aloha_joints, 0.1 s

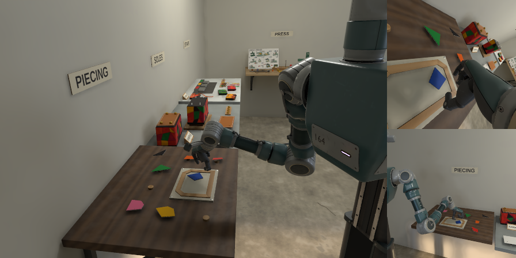R joints -22 18 41 116 -2 -85 42, 243 -537 872, -12 -3 -99, 26 -96 0, 33, tips 15 14 108, 15 80 110, 7 43 74, -10 40 66, -22 39 59. Torso joints 793. Base. Camera 502 441 1446, -21 -91 -36, -97 24 -4
[-0.389, 0.310, 0.722, 2.019, -0.035, -1.490, 0.728, 0.34, 0.015, 0.014, 0.108, 0.015, 0.080, 0.110, 0.007, 0.043, 0.074, -0.010, 0.040, 0.066, -0.022, 0.039, 0.059, 0.793, 0.000, 0.000, 0.000]

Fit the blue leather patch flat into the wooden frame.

[-0.578, 0.376, 0.789, 2.027, 0.323, -1.211, 0.443, 0.34, 0.015, 0.014, 0.109, 0.015, 0.080, 0.110, 0.007, 0.043, 0.074, -0.010, 0.040, 0.066, -0.022, 0.039, 0.060, 0.794, 0.000, 0.000, 0.000]
